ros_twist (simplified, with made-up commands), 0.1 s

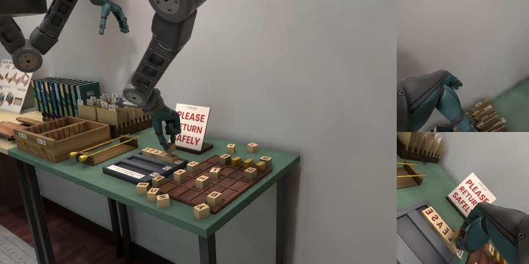R 307 -274 873, 2 -13 -99, 98 21 0, 13, tips 15 28 124, 15 68 125, 7 44 65, -10 41 57. L 457 116 1211, 0 0 -100, -100 0 0, 96, tips 15 12 123, 21 -106 124, 4 -106 125, -13 -107 122. Camera -414 -1000 1235, 73 61 -31, 63 -78 -6

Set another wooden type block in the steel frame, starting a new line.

right_twist: {linear: {x: -0.141, y: -0.037, z: -0.008}, angular: {x: 0.01, y: -0.01, z: -0.53}}
right_gripper: {position: 0.000}
right_thumb: {thumb_x: 0.000, thumb_y: 0.000, thumb_z: 0.000}
right_index: {index_x: 0.000, index_y: 0.000, index_z: 0.000}
right_middle: {middle_x: 0.000, middle_y: 0.000, middle_z: -0.014}
right_ring: {ring_x: 0.000, ring_y: 0.000, ring_z: 0.000}
left_twist: {linear: {x: 0.000, y: 0.000, z: 0.000}, angular: {x: 0.00, y: 0.00, z: 0.00}}
left_gripper: {position: 0.096}
left_thumb: {thumb_x: 0.000, thumb_y: 0.000, thumb_z: 0.000}
left_index: {index_x: 0.000, index_y: 0.000, index_z: 0.000}
left_middle: {middle_x: 0.000, middle_y: 0.000, middle_z: 0.000}
left_ring: {ring_x: 0.000, ring_y: 0.000, ring_z: 0.000}
